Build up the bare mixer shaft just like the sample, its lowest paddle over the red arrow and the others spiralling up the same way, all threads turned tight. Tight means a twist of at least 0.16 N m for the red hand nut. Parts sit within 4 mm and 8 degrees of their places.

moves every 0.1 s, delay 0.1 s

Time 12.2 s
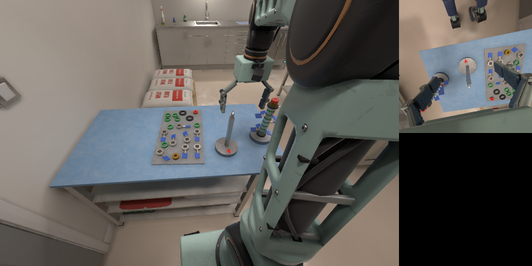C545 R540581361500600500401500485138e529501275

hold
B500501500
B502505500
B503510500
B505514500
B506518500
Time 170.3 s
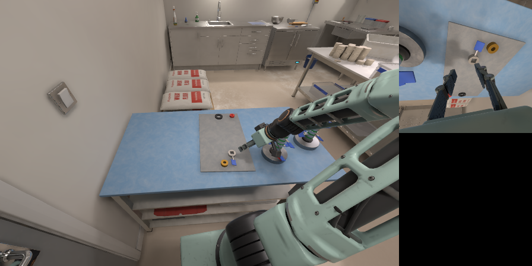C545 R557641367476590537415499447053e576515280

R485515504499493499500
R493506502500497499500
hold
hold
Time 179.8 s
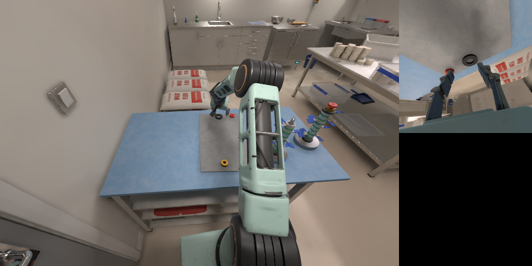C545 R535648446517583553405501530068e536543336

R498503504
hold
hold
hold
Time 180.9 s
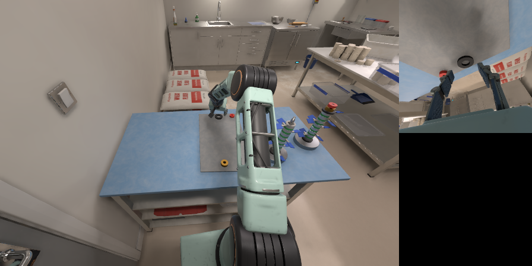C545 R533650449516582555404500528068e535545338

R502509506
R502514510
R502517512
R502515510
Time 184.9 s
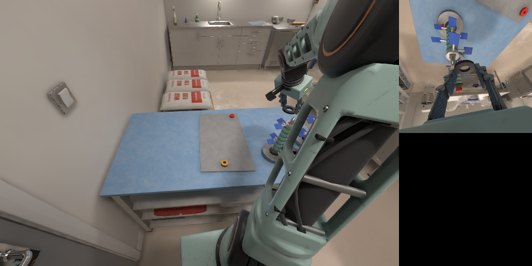C545 R598590380547582533443500582051e539502278

R506496493
hold
hold
hold
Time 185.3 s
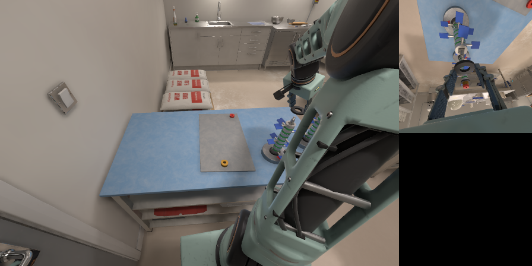C545 R603587374548582530447500585051e538502276

hold
R500504500
R501508500
R501511500
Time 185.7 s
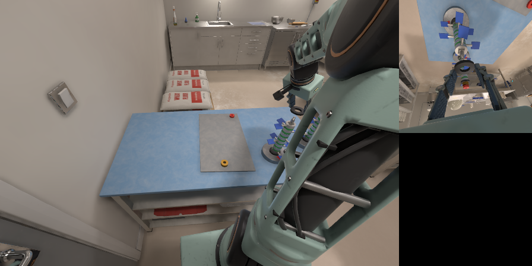C545 R603587374548582530447500585051e538502276

R500512500
R500512500
R500511500
R500512500
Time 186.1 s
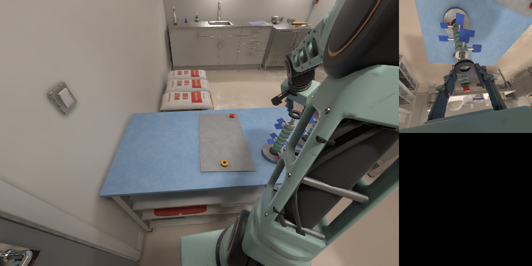C545 R603592375549582530447500585051e539502278

R500511500
R500512500
R500512500
R500512500
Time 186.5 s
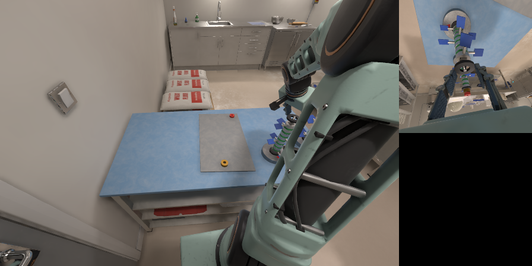C545 R603598375548582530447500585051e540503280

R500511499
R500510500
R500509500e505502503
R500506500
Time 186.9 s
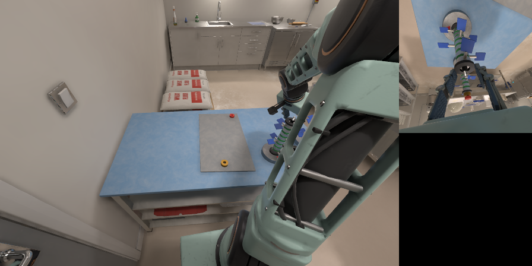C545 R604603375549582530447500585051e541503282

hold
hold
R500500500499500500516
hold
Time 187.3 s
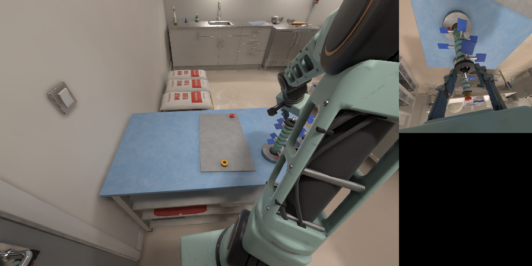C545 R604604374549582530447500585051e542503282

R500500500500500500500
hold
hold
hold
R498498499
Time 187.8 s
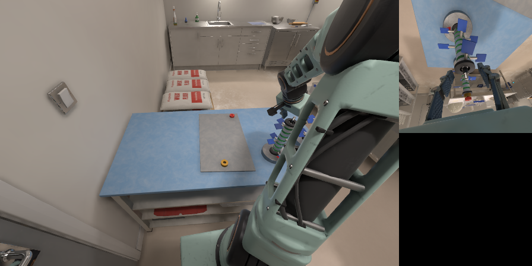C545 R604604374549582530447500585068e542504282

R494493496
R486487492
R477481487
R470484485500502500482
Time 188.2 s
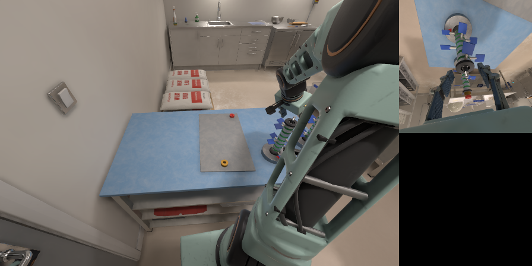C545 R599600372549582530447500585068e539502279

R466497487500504500500
R465514491499505500500
R463526493499507500500
R461531493499508500500
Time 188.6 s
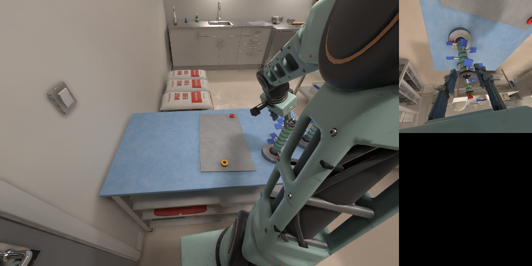C545 R584601367551582527452501588050e534501272

R460533494500509500500
R460534494500509500500
R462533494500508501500
R462532494500508501500
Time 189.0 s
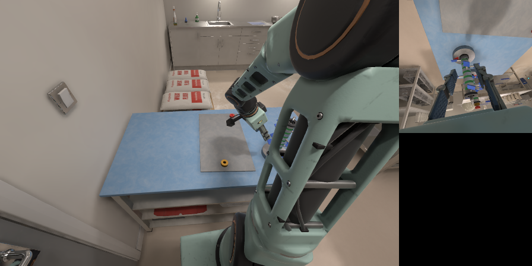C545 R567615364555581520464501593050e533502280

R461533493500508501500
R460533494500508501500
R460533494500509501500e492515537
R461533494499509500500e490518538
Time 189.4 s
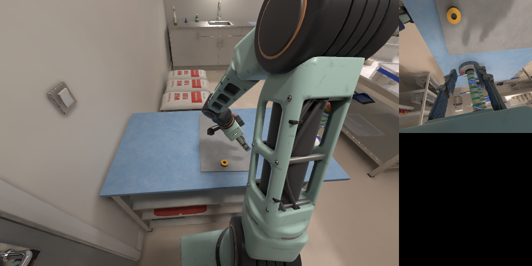C545 R552628361556581515474500597050e530507294

R461534494499508500500e486520537
R462532494500507501500
R463530494501508501500
R471525495500506501500
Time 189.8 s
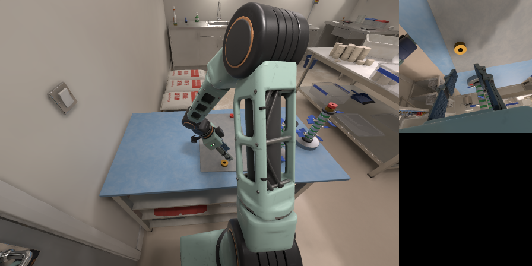C545 R533644358558581506488501599050e524515310

R480517497500504501500
R489509499
hold
hold
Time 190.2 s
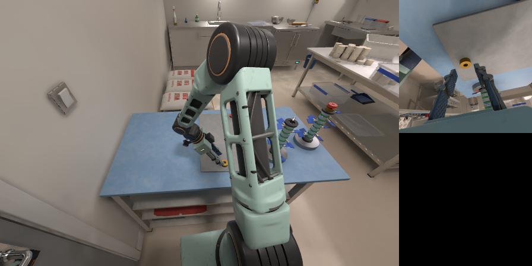C545 R525650357558581503494500600050e518522317

R501500500500500500500
hold
R501502500
R504505500
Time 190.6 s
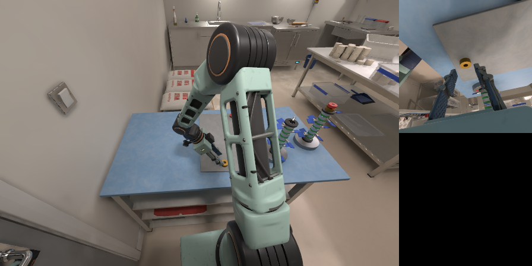C545 R525650357558581503494500600050e518522317

R508511501
R511516501
R512516501
R510513501
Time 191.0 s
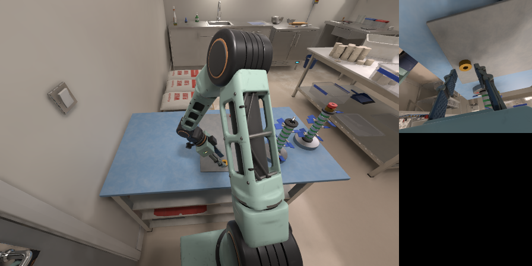C545 R529656357558581503494500600050e518524319

R507510500
R505508500
R504505500e505503504
Re505501502
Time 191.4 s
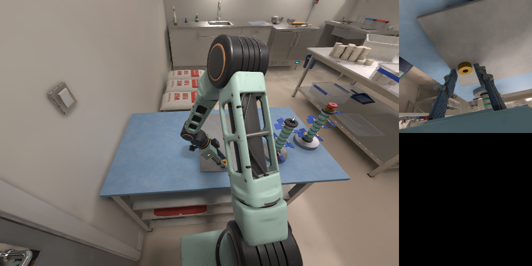C545 R532660358558581503494500600050e519526322

hold
hold
R500500500500501501481
hold
R500500500500500500500
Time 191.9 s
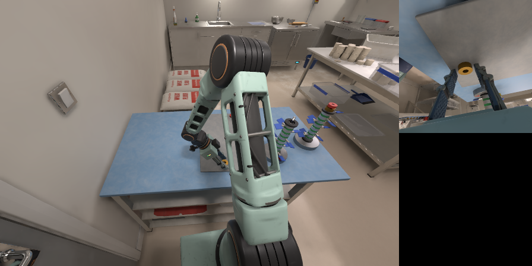C545 R533660358558582503494500600048e520526323

hold
hold
hold
R500496500
R500489500500500500490
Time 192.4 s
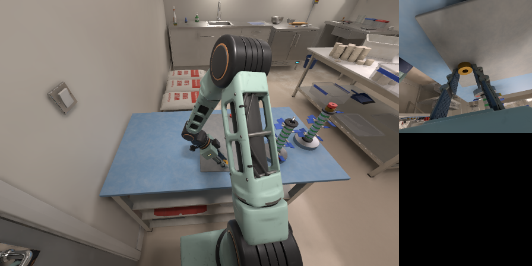C545 R533660358558582503494500600037e520526323

R502477501
R507465502
R515457505
R525458507
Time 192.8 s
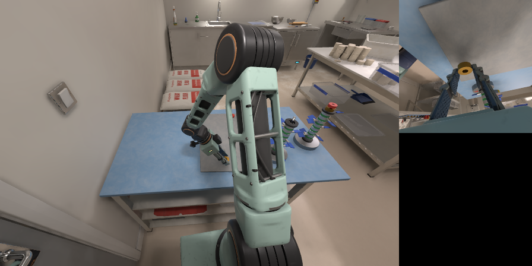C545 R534651358557582504494500600037e522520316

R531460509500499499500
R534460509
R534460509500499499500
R534460509
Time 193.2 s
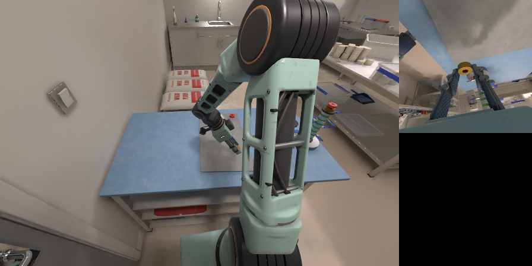C545 R546632362557582504493500600037e529511303

R534460510500499500500
R533460509
R533461509500499499500
R534460510
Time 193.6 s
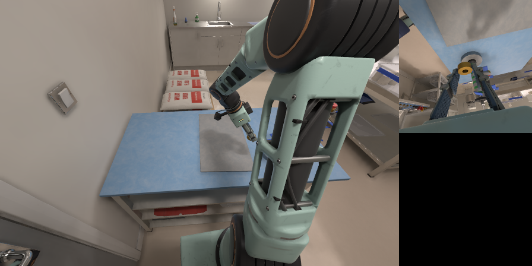C545 R561615366557582504492500600037e533506292

R534461510500499499500
R535461509500499499500
R537466509
R542472509500499499500
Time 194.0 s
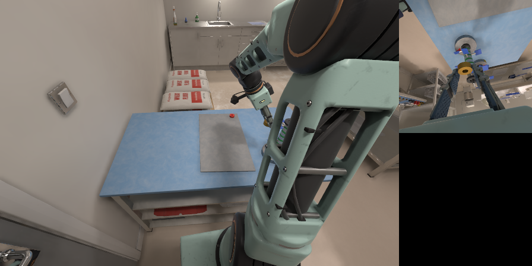C545 R576598370557582505490501600037e535504286

R546480509e513502502
R546490508501499500500
R540495507501499499500
R527498504
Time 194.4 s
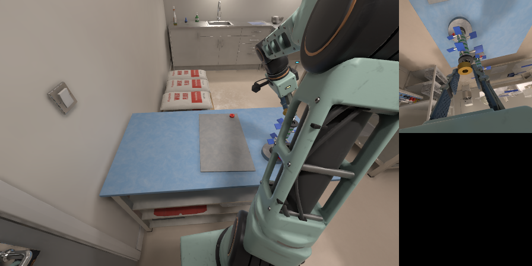C545 R595589374556582506489501599037e541505287

R514499502500499499500
hold
hold
hold
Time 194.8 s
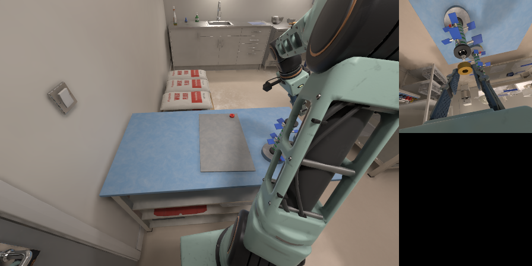C545 R603588375557582506488501599037e543506289

hold
R500500500
R500501500
R501506501
R502511501
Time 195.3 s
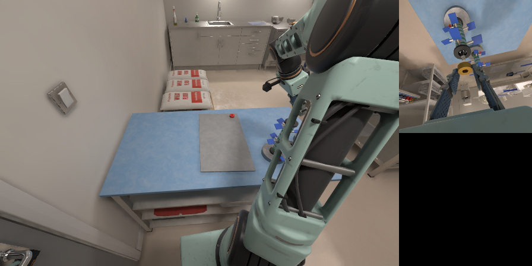C545 R603589375557582506488501599037e543506289

R501513501
R500512501501500500500
R500512500
R500512499
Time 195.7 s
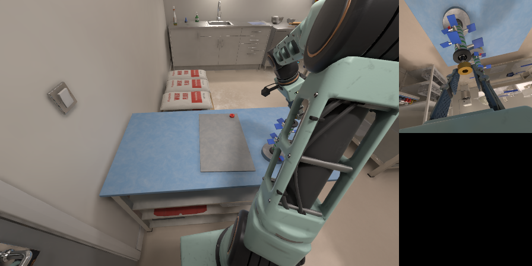C545 R604595375557582507488500599037e543506291

R500512500
R500512500
R500511500
R500509500
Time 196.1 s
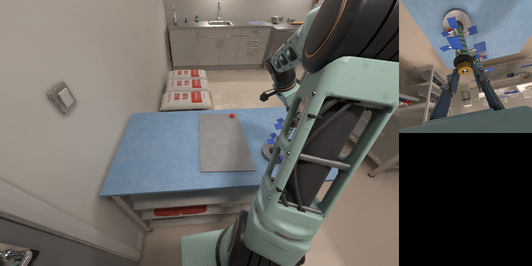C545 R604600375557582507488500599037e544507292

hold
hold
hold
R500501500500500501513
hold
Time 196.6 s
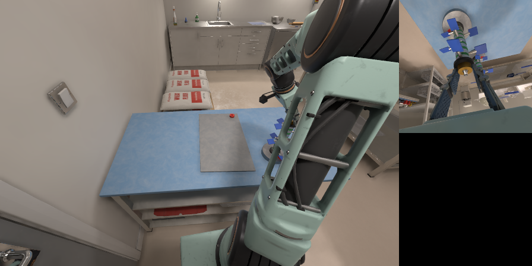C545 R604602375557582507488500599037e544508293

R500501500500500500500
hold
R499499500
R495495500
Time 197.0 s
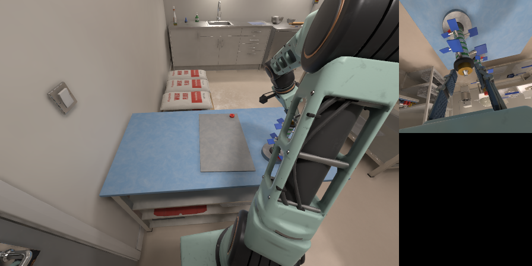C545 R604602375557582507488500599050e544508293

R488490499
R478482498
R470477500500498500497
R468480508500495500500
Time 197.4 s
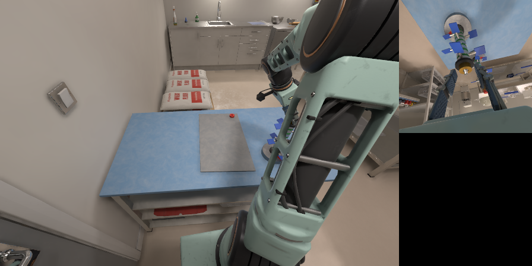C545 R599598375557582507488500599050e542506291

R471490517499491500500
R476503527499487500500
R479515533500484500500
R483524534500483500500
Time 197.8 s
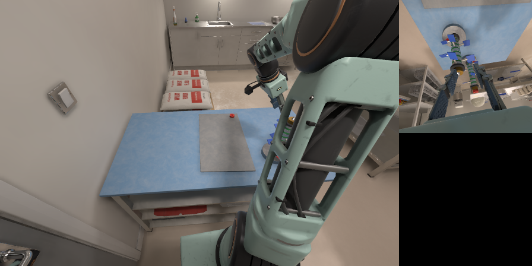C545 R586593382555582514474500597047e539506290

R484529535500482500500e508508518
R486530534501482501500
R487531534501482501500
R486531534501482500500
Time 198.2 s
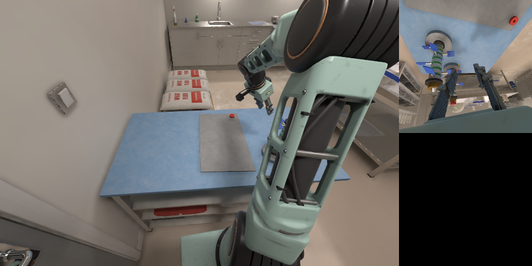C545 R579605397550582528450501587047e542509298

R486531534501481500500
R487530534501481500500
R487530534501482501500
R486531534501482501500
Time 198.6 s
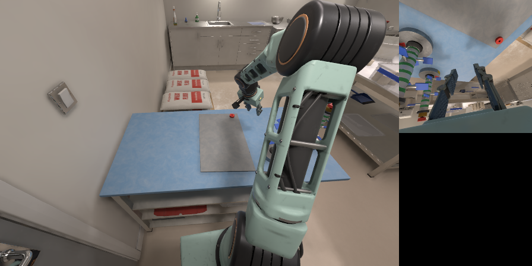C545 R573618412540582540428501570047e545516309

R487531535501482500500
R487530535501482500500e517526524
R487530535501482500500
R488531535501482501500
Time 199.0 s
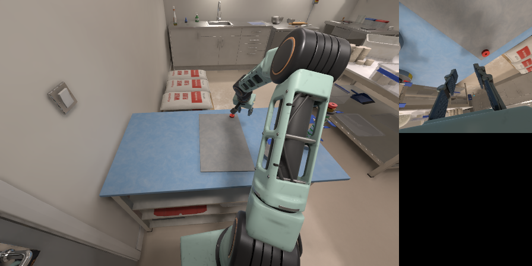C545 R566632427528582549413500549047e550526319

R487531535501481501500
R489528533501483500500
R490525530501485500500
R492519523501488500500
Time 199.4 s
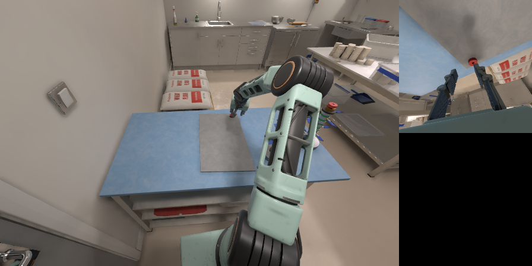C545 R560645442513583555403500524047e559541330

R496512514501492500500
R499504506
R500501502
hold
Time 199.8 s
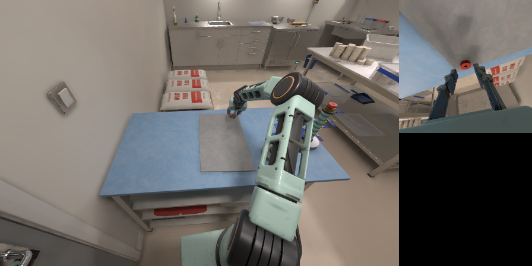C545 R558651449506583556401500511047e563550334

hold
R501504503
R501508506
R501513510
